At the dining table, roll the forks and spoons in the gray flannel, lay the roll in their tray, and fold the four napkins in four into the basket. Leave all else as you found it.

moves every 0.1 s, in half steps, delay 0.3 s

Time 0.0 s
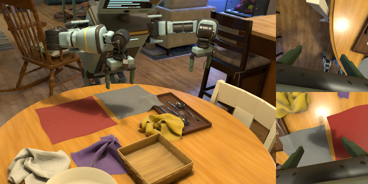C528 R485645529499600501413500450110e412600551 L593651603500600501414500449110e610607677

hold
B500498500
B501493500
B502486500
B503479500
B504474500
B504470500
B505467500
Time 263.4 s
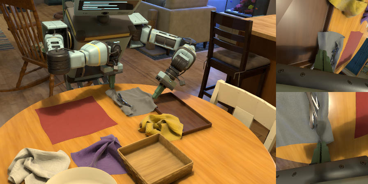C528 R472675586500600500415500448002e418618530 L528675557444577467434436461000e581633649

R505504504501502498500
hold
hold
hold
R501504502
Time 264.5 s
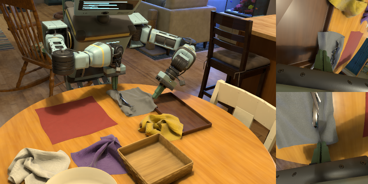C528 R476678588500600500414500450002e422619531 L528675557444576467434436461000e581633649

R501502502
hold
R500500500
R500500500500500500512
R502500501
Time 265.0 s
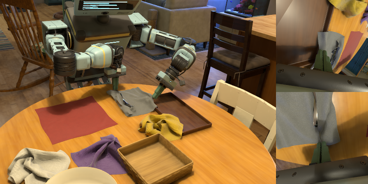C528 R476680589500600500413500450002e424620532 L528675557444576467434436461000e581633649

R504502501
R504502501
R503502503
R503502503
R503502503
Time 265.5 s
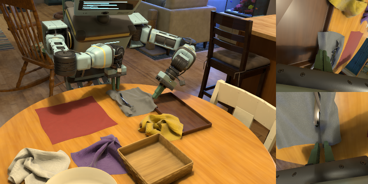C528 R477680589500600500413500450014e424620532 L528675557444576467434436461000e581633649

hold
hold
hold
R509504505
R518508509
R525502513498500499500
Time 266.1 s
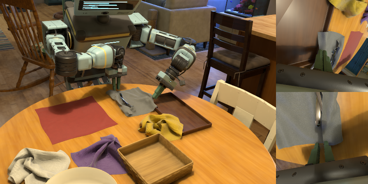C528 R477680590500600500413500450014e425621532 L528675557444576467434436461000e581633649

R527492514496500499500
R524484509495500496500
R517480505495500496500
R510480501
R506484502498500499500
